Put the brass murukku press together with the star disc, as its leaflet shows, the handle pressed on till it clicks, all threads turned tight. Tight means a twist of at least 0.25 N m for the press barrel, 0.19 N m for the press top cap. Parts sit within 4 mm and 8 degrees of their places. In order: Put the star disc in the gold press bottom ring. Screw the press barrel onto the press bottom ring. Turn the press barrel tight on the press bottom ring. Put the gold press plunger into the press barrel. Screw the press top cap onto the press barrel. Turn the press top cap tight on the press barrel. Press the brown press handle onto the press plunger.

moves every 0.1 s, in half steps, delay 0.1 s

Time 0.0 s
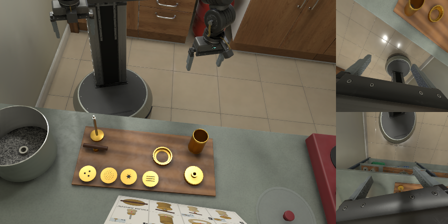C556 R438678446500600500596500527110e383579435 L556683424500600500404500473110e579598480

hold
B505500496
B516500485
B532499471
R498504491 L498504489 B546498457
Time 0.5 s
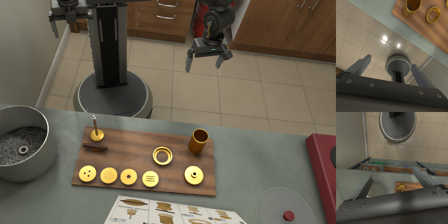C556 R436677442500600499597500524110e381579432 L553682416500600499403500476110e578598469

B556497449
B560497446
L496500499 B559497448
B553498453
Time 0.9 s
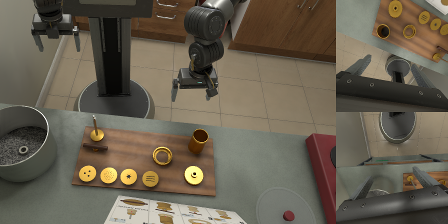C556 R425678421500600500600500509110e370579421 L537684377500600500400500491110e571598428

B541498462
B526499476
hold
R504496509 L505494512
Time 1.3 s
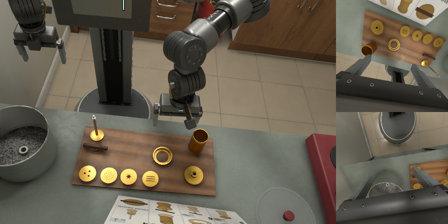C556 R419678411500600501600500501110e364579416 L527684360500600501400500499110e564598408

hold
hold
hold
hold
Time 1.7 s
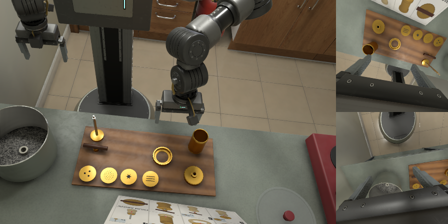C556 R420678413500600500600500501110e364579416 L528683361500600500400500499110e565598408

hold
hold
hold
hold
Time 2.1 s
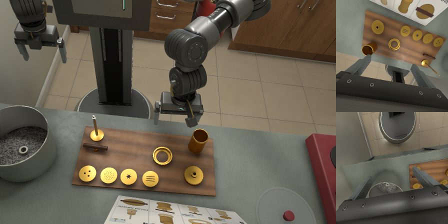C556 R420678413500600500600500501110e364579416 L528683361500600500400500499110e565598408

hold
L479522485500514500466
L459544474500530500500
L436572458500550500500
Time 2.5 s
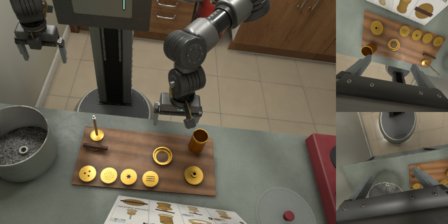C556 R420678413500600500600500501110e364579416 L525687359500600500400500507095e562600406

L425586447500564500500
L416596440500570500500
L412598439498572500500
L413596442498572500500
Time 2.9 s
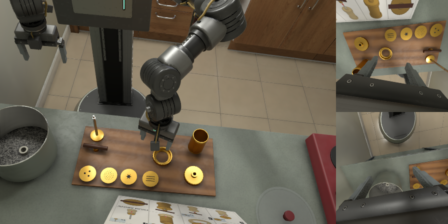C556 R420678412500600500600500501110e364579416 L508706347500600501415500553076e544611395

L415596442498572500500e390590463
L426596449498562501500e400602471
L440598461498546501500e418602482
L467586475498526500500e442586492
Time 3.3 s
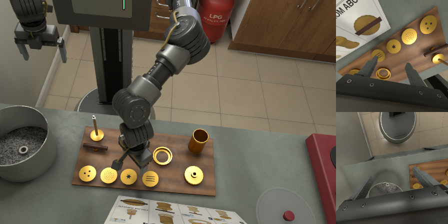C556 R419678412500600500600500501110e364579417 L495724338500600501440500580076e525629389

L484570488
L497540497
hold
hold
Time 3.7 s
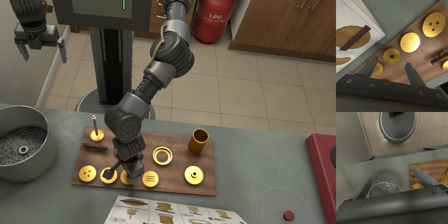C556 R420678413500600500600500501110e364579417 L494731338500600500442500582076e520637389

hold
hold
L500524498
L500546498
L500562500
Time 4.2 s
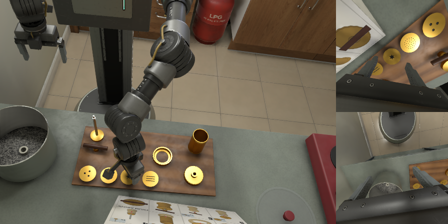C556 R420678413500600500600500501110e364579417 L494734337500600500442500581076e519640389

L500552500500502502500e494550501
L500534500
L500514502
L500502500
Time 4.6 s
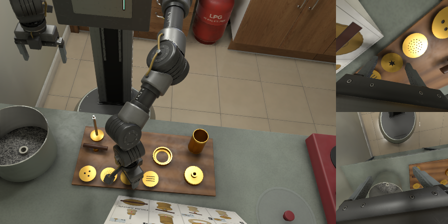C556 R420678412500600500600500501110e364579416 L494742337500600500443500582076e518647389

hold
hold
L500500500500500500460
L500500500500500500460
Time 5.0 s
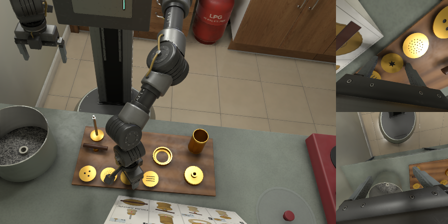C556 R420678412500600500600500501110e364579416 L494743337500600500443500582074e518647389

L500500500500500500460
L500500500500500500460
L500500500500500500490
L500500500500500500490
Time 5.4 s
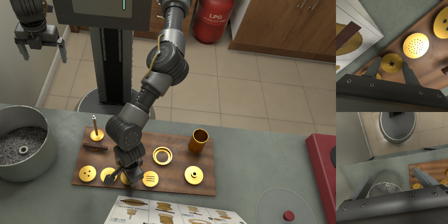C556 R420678413500600500600500501110e364579416 L494743337500600500443500582058e518647389

L507490506500496500490
L519474515500490500500
L544462529500482500500
L570462550500478500500
L590466563500474500500
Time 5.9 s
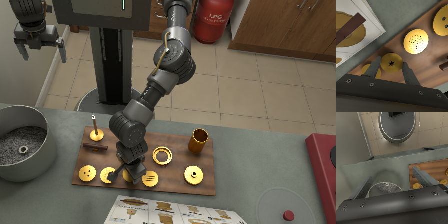C556 R419678412500600500600500501110e364579416 L499738341500600499437500577058e532642389

L598470569502472500500
L598474569502472500500e628470531
L593480568502478500500
L573496555502486500500
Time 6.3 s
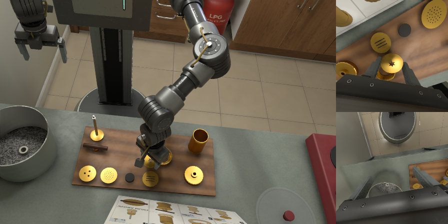C556 R420678412500600500600500501110e364579416 L517733353500600499424501565058e557636394

L542520531502492500500
L516532512
hold
L500508500
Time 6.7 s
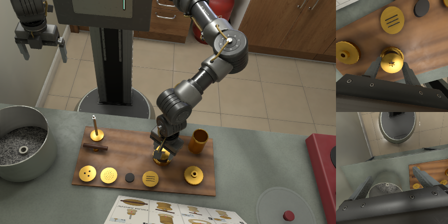C556 R420678413500600500600500501110e364579417 L524736359500600500421500561058e563638397

hold
hold
hold
hold
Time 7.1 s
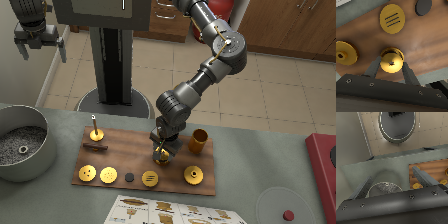C556 R420678413500600500600500501110e364579416 L524736359500600500421500561058e563639397

L498508500
L498514500
L500520500
L500516500
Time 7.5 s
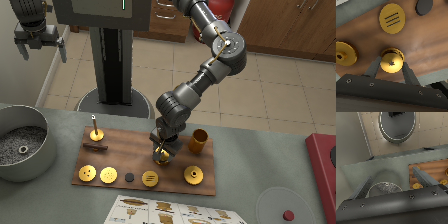C556 R420678412500600500600500501110e364579416 L524738359500600500421500561058e563640397

L500512500
L500504500500500500512
hold
hold
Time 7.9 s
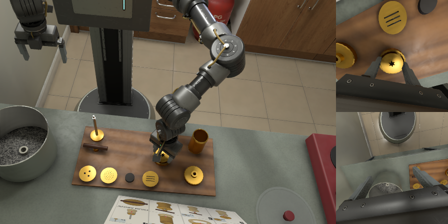C556 R420678412500600500600500501110e364579416 L524740359500600500421500561059e563641396

hold
hold
hold
R528514488493518494482 L504468501500494498500
R557532477487540486500 L513436505500488498511
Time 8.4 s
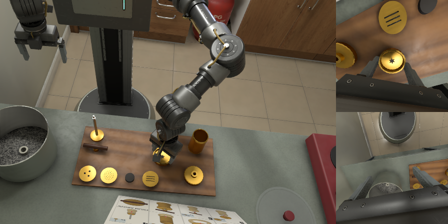C556 R420678412500600500600500501110e365579416 L524740359500600500421500561070e563640397

R593550463481566477500 L538408513500478500500
R614560454479580468500e595536441 L568406527500474500500e571438540
R628564447479590460500 L594412535500470500500e587432556
R630564447480590456500 L609426543500470500500e585434564
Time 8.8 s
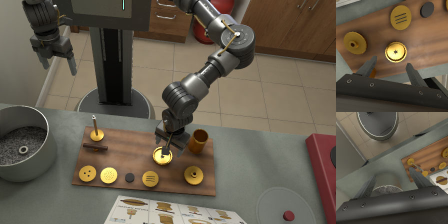C556 R440689404514597483586479454092e381586405 L535721363500600499412501547081e574629403

R628564449484590449500 L614434546502474500500e587446573
R628564449487586443500 L607442543502480500500e581462573
R626564448492584438500 L581474532e557486553
R626564446495582435500 L549508520
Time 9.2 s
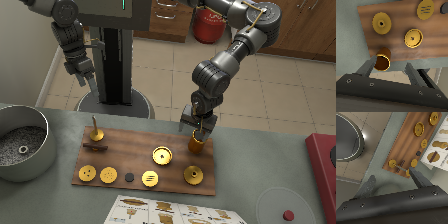C556 R464701394530587462537453420092e403600396 L555711371500600500406500534081e590621416

R626562446501578430500 L520520509
R624562446502574426500 L506512501
R626562448505570421500
R625560452507564419500e533672483
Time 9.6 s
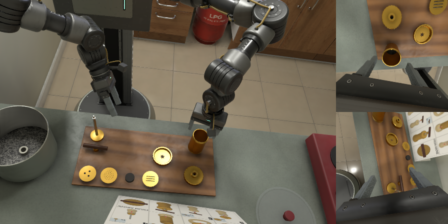C556 R485712385543573447479451416092e419623392 L558714372500600500406500534081e591623417

R621560451512558416500
R613564449512554416500
R593564447512544427500e529614517
R574562450508532440500e530594522
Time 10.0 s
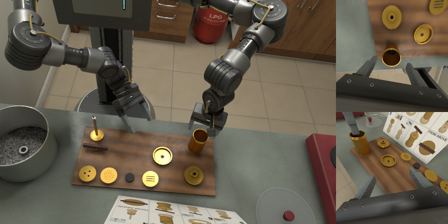C556 R510726375554550432428486432092e423652392 L557713372500600500406500534081e591623417

R553554453505516462500e520580521
R534548463e514562518
R516528477e508532510
Re503516505
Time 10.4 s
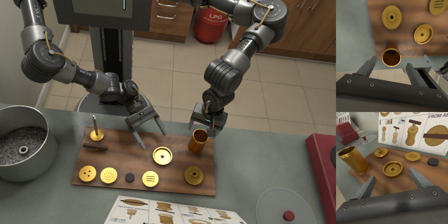C556 R517735368556543429421500438092e426664395 L557714372500600500406500534081e591623417

R502500499498500500500
R500500500
hold
hold
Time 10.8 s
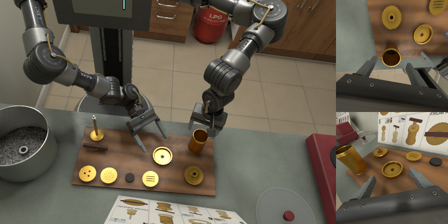C556 R518735368556543429421500438092e426665396 L557713372500600500406500534081e591623417

R512508486e505512505 L502522499500498500500
R522518470e505530512 L502542499
R530524462e506544518 L504556499
R528522462e505546520 L502550499498500500460
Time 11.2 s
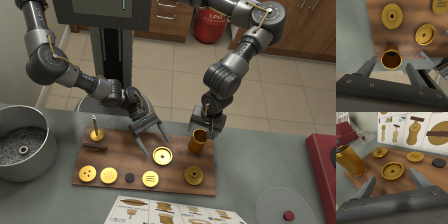C556 R522738362556543429421500438092e427670398 L558721371500600500406500534081e591626416

R525520467e507544520 L500530500498500500460
R521516472500498500460e508540518 L496508501498500500460
R513510482500498500460 L484474496500494500460
R506504493500500500460 L468448488500488500460
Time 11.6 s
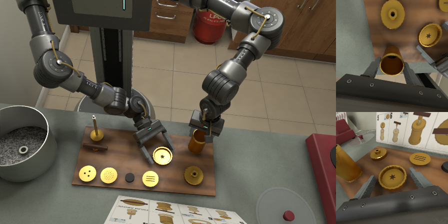C556 R526741358556543429422500438090e428677401 L557723371501600500405501533060e590628416

R500500500500500500460 L438424477500480500490
R498500501500500500460 L413414468500474500490e437438462
R498500501500500500490 L396410462500472500490e420430456
R498500501500500498490 L396418462500472500500e417438459
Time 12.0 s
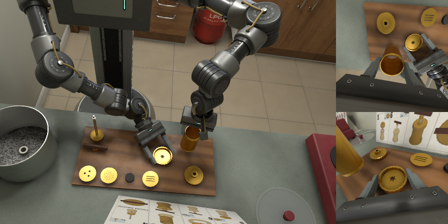C556 R526741357556543429422500438073e429677401 L543708366500600500402500518060e580618409

R498500501500500500490 L397446465500472500500e420468458
L407482467500472500500e424496457
R500500500500500500500 L434534476500476500500e445528462
L464570487500482502500e470548472
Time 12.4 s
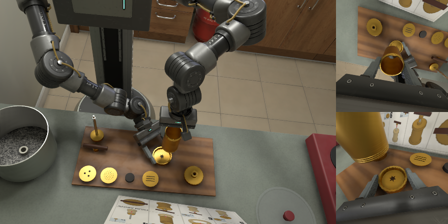C556 R525741358556543429422500438073e429677401 L526703360501600500400501500060e566616401

L489578495500488502500e492548484
L500564500
L502536500
L500516502
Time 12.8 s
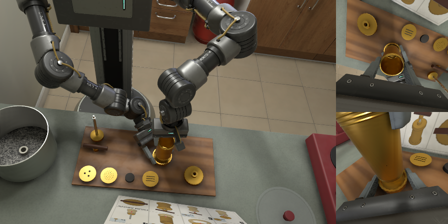C556 R526741357556543429422500438073e429677401 L524716359500600500400500495060e565624399

hold
hold
hold
L500506502
L500514502
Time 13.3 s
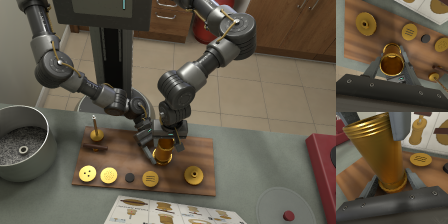C556 R525741357556543429422500438073e429677401 L524717359500600500400500495060e565624399

L500518502
L500514500
L500512502
L500512502
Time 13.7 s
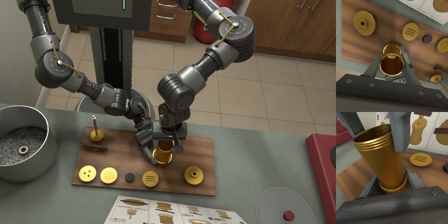C556 R525741357556543429422500438073e429677401 L524720359500600500400500495060e564626398

hold
L500502500
hold
L500500500500500500500
hold
L500500500500518500500
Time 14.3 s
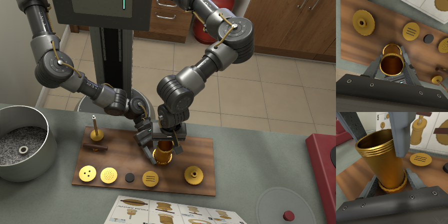C556 R526741357556543429422500438073e429677401 L524721359500600500400500495060e564627398

L502500500500548500500
L502500500500582500500e494482501
L500500500500606500500
L500500500500620500500
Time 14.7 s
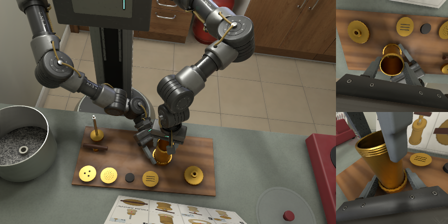C556 R526741357556543429422500438073e429677401 L524721359500600500408500539060e563625398

L500500500500626498500e486476499
L500500500500626498500e488488497
L500500500500628498500
L502500500500626500500e500500500
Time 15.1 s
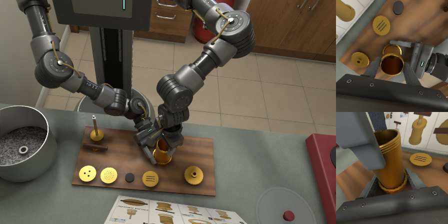C556 R525741357556542429422500438073e429677401 L524721359500600500477500597060e562622398

L502500500500626500500
L500500500500624498500e502504500
L500500500500626498500
L500500500500628498500e497504497
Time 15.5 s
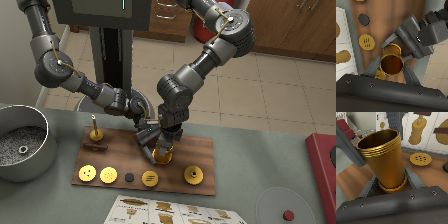C556 R526741357556543429422500438073e428677401 L524721359500600500555500583060e562622398

L502500500500626498500
L501500502500626498500e500500500
L501500502500626498500e500502500
L502500500500626498500
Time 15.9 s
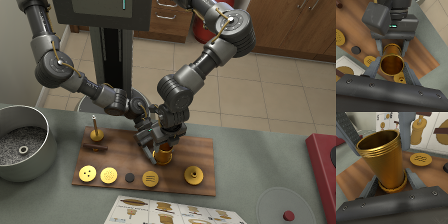C556 R526741358556543429422500438073e429677401 L524721359500600500599501516060e562622398

L502500500500628498500e495504497
L502500500500628498500
L502500500500626498500e497506497
L502500500499626498500
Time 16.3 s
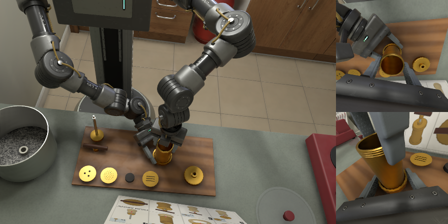C556 R526741358557543429422500438073e429677401 L524721359500600500578500437060e562622398

L502500500499624498500e502502500
L502500500499624498500
L502500500499626498500e500502500
L502500500499626498500
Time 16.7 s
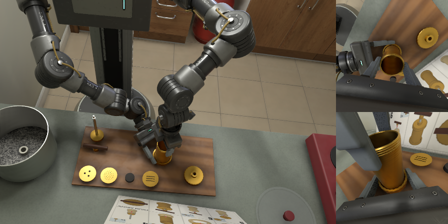C556 R526741358556542429422500438073e429677401 L524721359500600500507500400060e562621398

L502500499499626498500
L502500499500614498500
L500500498500592498500
L500500500498560500500
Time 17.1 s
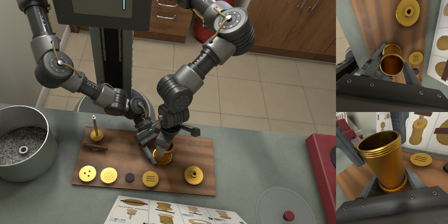C556 R526741357556543429422500438073e429677401 L524721359500600500442500419060e560619398

L500500500498530500500
hold
L502500499500502500500
hold
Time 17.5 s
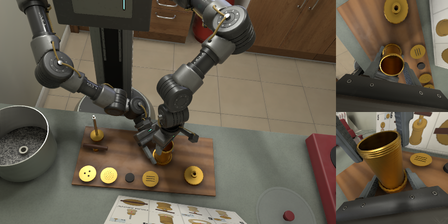C556 R526741357556543429422500438073e429677401 L524721359500600500436500423060e560618398

hold
L500498500500500500500
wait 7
L500498500500500500510
L500500500
hold
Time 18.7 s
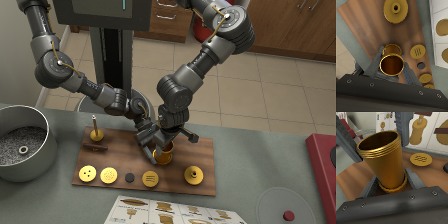C556 R526741357556543429422500438073e429677401 L524721359500600500436500424068e559618398

hold
hold
L500500502498480500500
L500502500498450500500
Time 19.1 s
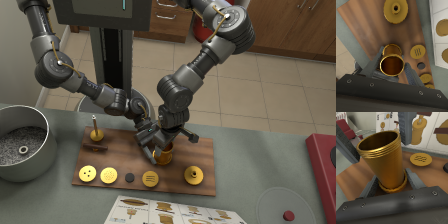C556 R526741357556543429422500438073e428677401 L524722359500600500441500419070e560618398

L500502500500416500500
L500502500500394500500
L500500500500382500500
L500498500500378500500
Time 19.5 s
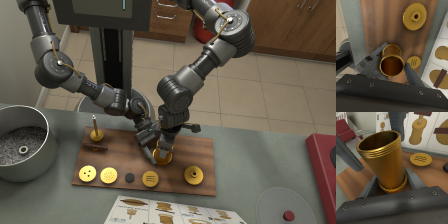C556 R526741357556543429422500438073e428677401 L524722359500600500506500400070e562623398

L500500502500378500500
L498500501500378500500
L498500501500378500500e504518499
L498498500500378500500
